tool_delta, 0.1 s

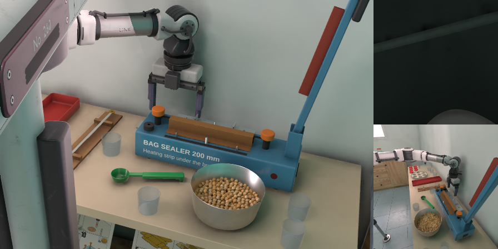R 14 639 1114, 0 100 0, 95 0 -30, 107. Base. Camera 710, 3 52 85, 100 -7 0

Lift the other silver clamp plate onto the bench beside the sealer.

R497509467500500500500 B500500500
